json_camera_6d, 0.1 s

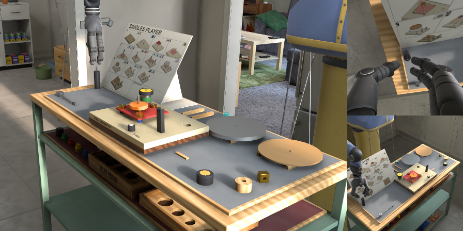R -328 -237 1732, -2 94 34, 40 32 -86, 27, tips 0 -25 177, 15 24 178, -15 24 178. Base. Camera 500, 3 -94 -33
{"arm": {"position": [-0.328, -0.237, 1.732], "rotation": [0.916, -0.114, 0.384, 0.400, 0.318, -0.860], "gripper": 0.027, "thumb": [0.000, -0.025, 0.177], "index": [0.015, 0.024, 0.178], "middle": [-0.015, 0.024, 0.178]}, "base": [0.000, 0.000, 0.000]}

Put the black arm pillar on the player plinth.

{"arm": {"position": [-0.325, -0.222, 1.736], "rotation": [0.916, -0.114, 0.384, 0.400, 0.318, -0.860], "gripper": 0.027, "thumb": [0.000, -0.025, 0.177], "index": [0.015, 0.024, 0.178], "middle": [-0.015, 0.024, 0.178]}, "base": [0.000, 0.000, 0.000]}
